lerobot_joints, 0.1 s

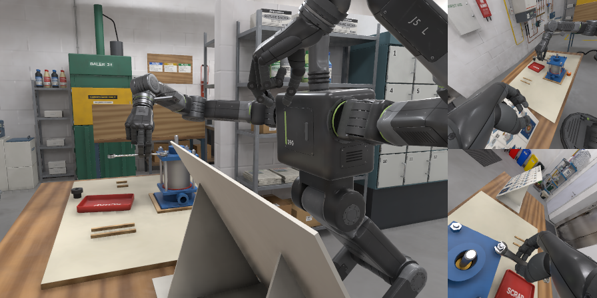R joints 96 39 -76 85 106 -72 -34, 539 -114 181, 7 -2 -100, 21 98 -1, 10, tips 14 35 124, 24 59 125, 6 60 125, -10 43 55, -22 42 50. L joints 108 78 -61 99 125 -95 8, 360 331 343, -22 -31 -93, -82 58 0, 14, tips 15 -32 125, 24 -62 125, 6 -61 125, -10 -40 66, -21 -39 59. Torso joints 249. Base. Camera 653 824 343, -36 -92 -16, -93 36 1
{"right_j1.pos": 96.1, "right_j2.pos": 38.8, "right_j3.pos": -75.7, "right_j4.pos": 84.6, "right_j5.pos": 106.3, "right_j6.pos": -72.2, "right_j7.pos": -33.9, "right_grip.pos": 10, "right_thumb_x.pos": 14.4, "right_thumb_y.pos": 34.5, "right_thumb_z.pos": 124.3, "right_index_x.pos": 23.6, "right_index_y.pos": 58.9, "right_index_z.pos": 125.1, "right_middle_x.pos": 5.8, "right_middle_y.pos": 59.6, "right_middle_z.pos": 125.4, "right_ring_x.pos": -9.9, "right_ring_y.pos": 42.9, "right_ring_z.pos": 55.5, "right_little_x.pos": -21.9, "right_little_y.pos": 41.9, "right_little_z.pos": 50.4, "left_j1.pos": 108.4, "left_j2.pos": 78.0, "left_j3.pos": -60.7, "left_j4.pos": 98.5, "left_j5.pos": 124.9, "left_j6.pos": -94.8, "left_j7.pos": 7.8, "left_grip.pos": 15, "left_thumb_x.pos": 14.7, "left_thumb_y.pos": -32.1, "left_thumb_z.pos": 124.5, "left_index_x.pos": 23.7, "left_index_y.pos": -61.6, "left_index_z.pos": 125.3, "left_middle_x.pos": 5.8, "left_middle_y.pos": -61.4, "left_middle_z.pos": 124.9, "left_ring_x.pos": -9.5, "left_ring_y.pos": -39.9, "left_ring_z.pos": 65.5, "left_little_x.pos": -21.5, "left_little_y.pos": -38.6, "left_little_z.pos": 59.3, "t1.pos": 248.8, "forward.pos": 0.0, "left.pos": 0.0, "turn_left.pos": 0.0}

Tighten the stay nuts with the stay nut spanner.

{"right_j1.pos": 96.0, "right_j2.pos": 39.8, "right_j3.pos": -75.9, "right_j4.pos": 86.1, "right_j5.pos": 105.4, "right_j6.pos": -70.9, "right_j7.pos": -31.6, "right_grip.pos": 0, "right_thumb_x.pos": 15.5, "right_thumb_y.pos": 42.6, "right_thumb_z.pos": 122.1, "right_index_x.pos": 23.2, "right_index_y.pos": 54.3, "right_index_z.pos": 123.7, "right_middle_x.pos": 5.6, "right_middle_y.pos": 53.3, "right_middle_z.pos": 122.6, "right_ring_x.pos": -10.0, "right_ring_y.pos": 42.7, "right_ring_z.pos": 55.6, "right_little_x.pos": -21.3, "right_little_y.pos": 41.0, "right_little_z.pos": 50.9, "left_j1.pos": 108.4, "left_j2.pos": 78.0, "left_j3.pos": -60.7, "left_j4.pos": 98.5, "left_j5.pos": 124.8, "left_j6.pos": -94.8, "left_j7.pos": 7.8, "left_grip.pos": 15, "left_thumb_x.pos": 14.8, "left_thumb_y.pos": -31.8, "left_thumb_z.pos": 124.6, "left_index_x.pos": 23.7, "left_index_y.pos": -61.6, "left_index_z.pos": 125.3, "left_middle_x.pos": 5.8, "left_middle_y.pos": -61.5, "left_middle_z.pos": 125.0, "left_ring_x.pos": -9.5, "left_ring_y.pos": -39.9, "left_ring_z.pos": 65.6, "left_little_x.pos": -21.3, "left_little_y.pos": -38.6, "left_little_z.pos": 59.4, "t1.pos": 248.8, "forward.pos": 0.1, "left.pos": 0.1, "turn_left.pos": 0.0}
